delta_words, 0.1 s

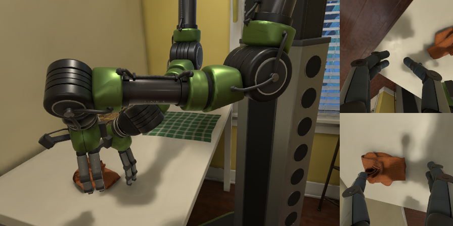R -202 386 602, -30 94 16, 84 34 -43, 126, tips 0 -75 145, 12 73 147, -12 73 147. L -187 308 432, -1 100 0, -27 0 96, 30, tips 0 24 145, 12 -23 147, -12 -23 147. Base. Camera 1220, -2 35 94, 100 7 0

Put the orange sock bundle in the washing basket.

R up 29 near 1 tipnear 6 cw 7 tipright 10t500500500i500500500m500500500 L right 0 open 1t500500500i500500500m500499500 B500500500
